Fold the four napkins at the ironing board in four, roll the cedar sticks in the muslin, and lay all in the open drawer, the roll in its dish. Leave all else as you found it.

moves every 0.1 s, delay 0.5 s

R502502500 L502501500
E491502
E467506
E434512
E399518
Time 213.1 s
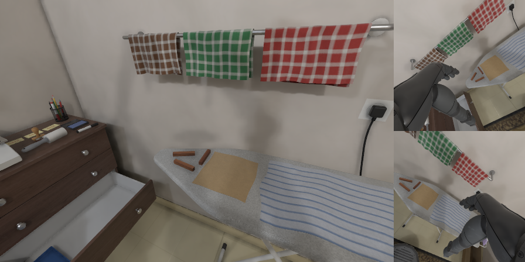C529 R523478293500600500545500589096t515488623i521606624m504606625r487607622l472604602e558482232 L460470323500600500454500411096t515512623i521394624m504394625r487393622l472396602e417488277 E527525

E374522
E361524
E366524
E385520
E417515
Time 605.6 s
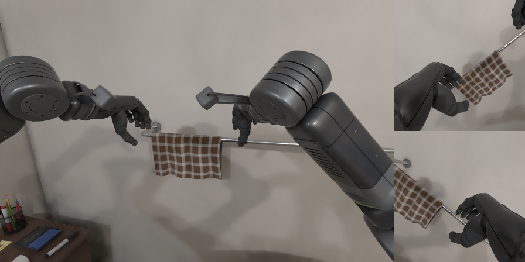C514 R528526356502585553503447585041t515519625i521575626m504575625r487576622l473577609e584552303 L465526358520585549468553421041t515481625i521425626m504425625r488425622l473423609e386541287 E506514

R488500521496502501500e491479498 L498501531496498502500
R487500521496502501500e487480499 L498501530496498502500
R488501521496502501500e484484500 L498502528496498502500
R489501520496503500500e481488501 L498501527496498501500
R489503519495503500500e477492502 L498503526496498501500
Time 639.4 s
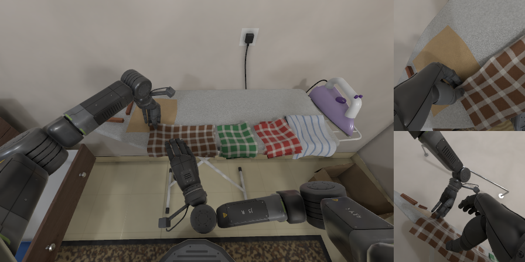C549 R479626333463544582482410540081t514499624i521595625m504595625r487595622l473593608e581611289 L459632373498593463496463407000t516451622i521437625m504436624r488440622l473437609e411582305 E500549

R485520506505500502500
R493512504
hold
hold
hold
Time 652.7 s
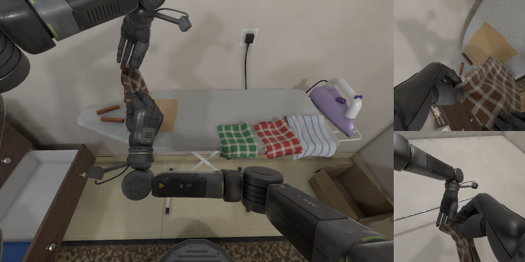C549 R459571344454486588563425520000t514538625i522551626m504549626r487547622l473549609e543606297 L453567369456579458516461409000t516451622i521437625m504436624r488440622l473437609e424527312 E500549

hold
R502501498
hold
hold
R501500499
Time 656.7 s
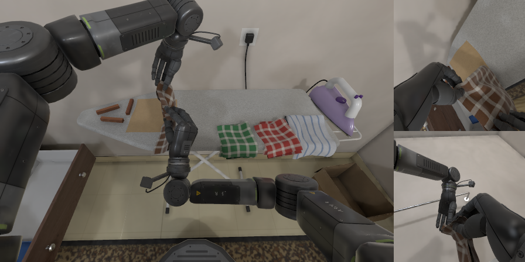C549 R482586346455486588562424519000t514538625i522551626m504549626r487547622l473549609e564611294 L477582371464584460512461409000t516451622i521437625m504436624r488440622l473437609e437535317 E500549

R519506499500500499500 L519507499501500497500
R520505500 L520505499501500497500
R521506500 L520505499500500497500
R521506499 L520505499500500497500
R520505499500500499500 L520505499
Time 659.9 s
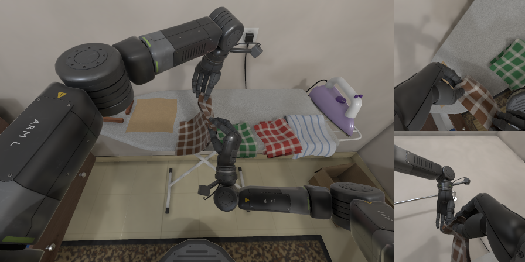C549 R514597345454488588558421520000t514538625i522551626m504549626r487547622l473549609e595606286 L509593370478589459506460409000t516451622i521437625m504436624r488440622l473437609e459543317 E500549

R493521499500500490500 L491522499500500497500
R490521500500500490500 L488522499500500497500
R487520500500500490500e494502505 L486521499500500497500
R485519499500500489500e493501506 L486519499500500498500
R485517500500500490500 L487517501499500498500
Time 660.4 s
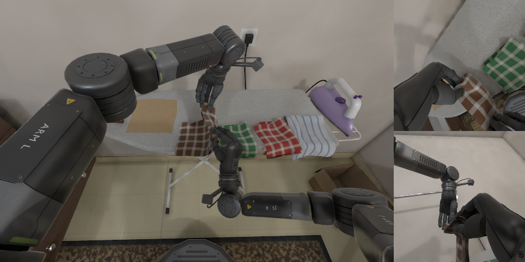C549 R515606344453492588551416519000t514538625i522551626m504549626r487547622l473549609e596608283 L512603369480589459505459409000t516451622i521437625m504436624r488440622l473437609e460547318 E500549

R485515501500500490500 L487516502498500497500
R484514502500500491500 L487515503497499497500
R482512503500500492500 L487513504497499497500
R480511504500500492500 L487512505496499497500
R480511505500500492500 L486512505496500497500
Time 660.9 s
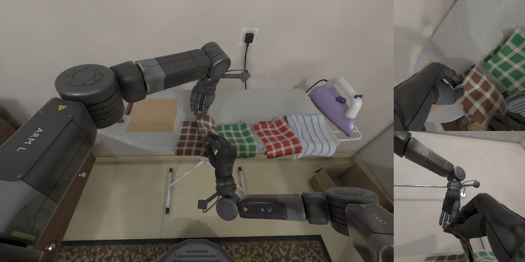C549 R510616344453500588535408519000t514538625i522551626m504549626r487547622l473549609e594609284 L507612369483590459503459409000t516451622i521437625m504436624r488440622l473437609e452552319 E500549

R480512505500500491500 L486513505496500497500
R480512504500500491500 L485513505497500496500
R480511504500500491500 L484512505498499496500
R482512504500500490500 L483513504499500496500
R483512503500500490500e490498507 L484513503500500496500
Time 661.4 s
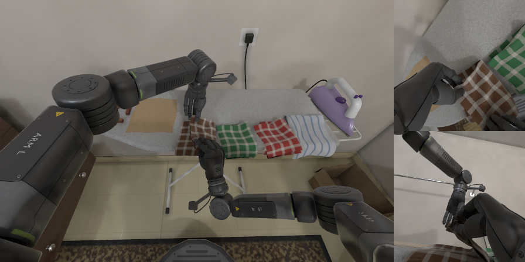C549 R501623346453507588521404519000t514538625i522551626m504549626r487547622l473549609e588611286 L501619371489588454502453412000t516451622i521437625m504436624r488440622l473437609e448557319 E500549

R486511502500500491500 L484511502500500496500
R488509501500500493500 L488509501500500497500
R492507500499500495500 L491507501500500498500
R496504500 L496504499
R499502500
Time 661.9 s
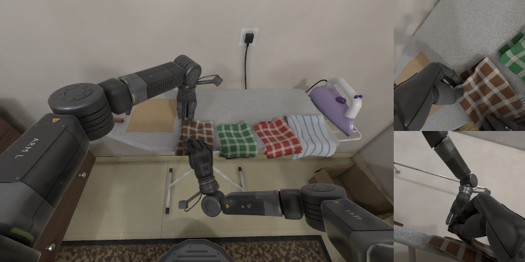C549 R492629348455514588505402519000t514538625i522551626m504549626r487547622l473549609e581612288 L494626374494586450498450414000t516451622i521437625m504436624r488440622l473437609e444562318 E500549

L500500499
hold
hold
hold
R500500499501500500500
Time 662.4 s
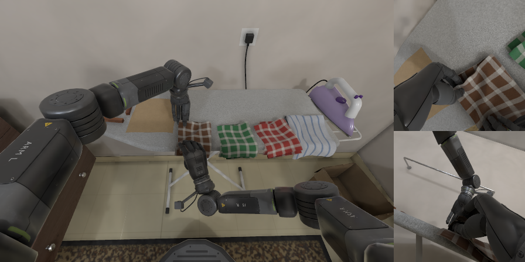C549 R488632349457519588496402519000t514538625i522551626m504549626r487547622l473549609e578612289 L489629374498586450497450414000t516451622i521437625m504436624r488440622l473437609e438565317 E500549

R501500499 L501501499
hold
L501501499
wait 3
R498501499500500498500
R496501498500500497500 L499501499
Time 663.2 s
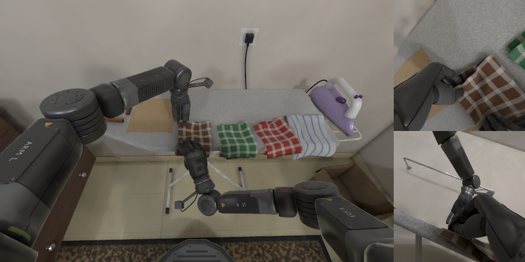C549 R488632349457518588497402519000t514538625i522551626m504549626r487547622l473549609e577612289 L489629374498586450497450414000t516451622i521437625m504436624r488440622l473437609e438565317 E500549

R495501498500499496500
R496501499500499496500 L498501499
R498501499
R499501499
hold
hold
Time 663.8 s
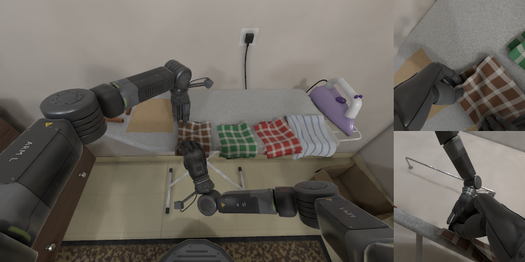C549 R487632349457519588494402519000t514538625i522551626m504549626r487547622l473549609e577612290 L489629374497586450497450414000t516451622i521437625m504436624r488440622l473437609e438565317 E500549

hold
Rt502508497i499494498m500498498r500502500l499502500 Lt500502500r500499500l500499500
Rt501500499i500504500m500507499r499511501l499507501 L500500500t500511502i500497500m500497501r500495500l500495500
Rt501490500i500514500m500514500r500515500l499519501 L500500501499500499500t500522502i500493500m500494501r500490500l500491500
Rt501487500i499514499m501516500r500516500 L500500501498500499500t500523502i500492501m500494501r500490500l500491500
Ri499515500m501513500r501510499l500514499 L500500501497500500500
R499501499500501500500m500509500r500509500l501506499 L499500501l500497500
Rt500493500m500505500r500506500l501504499 L499500501498500500500
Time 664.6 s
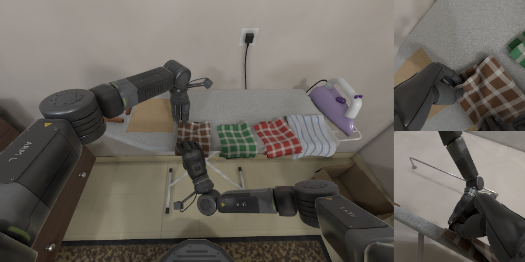C549 R486632349457521588491402519000t514538625i522551626m504549626r487547622l473549609e577612290 L489629374498586450497450414000t516452622i521437625m504436624r488440622l473437609e438565317 E500549

R499503499t500493500 L499500501498500500500
Rt500492501l500501500 L500501501498500500500
Rt500492501 L500501501
Rt500491502 L500501500499500500500
Rt500490502
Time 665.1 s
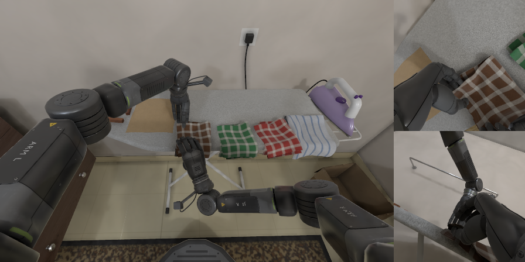C549 R486632349457521588491402519023t515529624i521568626m504567625r487565622l472569609e577612290 L489629375498585447496447415032t515476625i521429626m504429626r487429622l473427609e441565318 E500549

hold
R500503500t500489502
hold
Rt501488502
hold
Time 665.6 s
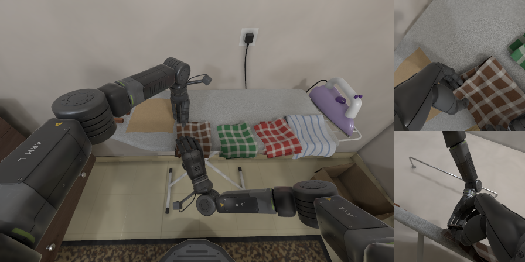C549 R486632349458520588491402519026t515528623i521569626m504569626r487570622l473571609e577612290 L489629376498583445496445417033t515477625i521429626m504429626r487429622l473427609e444565318 E500549

Rt501487501 L499501500
Rt501486501
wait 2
R500505496t500482501i500503500m500502500r500503500l500503500 L499497502501500500500t500502500m500499500r500499500l500499500
R499506491t501478501i500506500m500506500r500506500l500506500 L499494505502500500500t500505500i500496500m500495500r500495500l500496500
R499507485t500477501 L499490508503500500500
R499504482t500495500 L499488508504500500500m500497500r500497500
R500503480t499508500 L498485507505500500500e495486502
R500502481499500499500t499512500 L497483504506500500500
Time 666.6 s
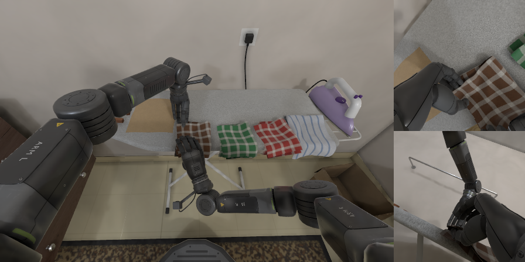C549 R486632349458520588491402518027t515527624i521569626m504569626r487570622l473571609e577612290 L488629376498583444496444417033t515477625i521429626m504429626r487429622l473427609e444565318 E500549

R500501483e505500498 L496483501509501499500
R500499485498500499500 L494483498512502499500
R500498487498501499500 L491484497513502499500
R501496487497502499500 L489484496514502499500
R502495489498502499500 L487484495514502498500
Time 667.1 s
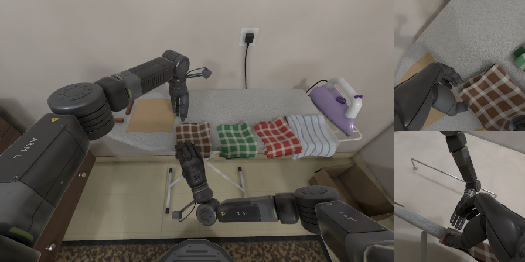C549 R486634341458521588491402519048t515512625i521575626m504575626r487575622l473577609e578614287 L488623380498586450497450414042t515481625i521425626m504425626r487424622l473423609e444562318 E500549

R503493490498501499500 L485483494514502498500
R503492491498501499500 L483483493513502499500
R503491492497501499500 L482485492513503499500
R503491494498501499500 L481486492512502499500
R503491496498501499500 L482488491511502499500
